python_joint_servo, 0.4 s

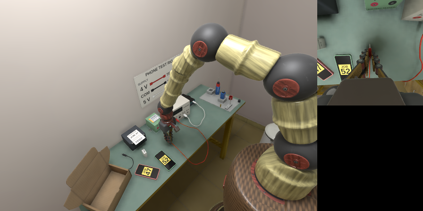R joints 12 23 42 89 -1 25 9, 558 -112 37, 2 -1 -100, -34 -94 0, 8. Torso joints 271. Base. Camera 203 426 844, 46 -63 -63, -86 -49 -14
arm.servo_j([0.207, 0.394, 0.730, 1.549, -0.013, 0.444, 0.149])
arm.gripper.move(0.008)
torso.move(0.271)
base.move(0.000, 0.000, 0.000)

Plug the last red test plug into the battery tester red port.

arm.servo_j([0.238, 0.467, 0.673, 1.447, -0.011, 0.531, 0.097])
arm.gripper.move(0.000)
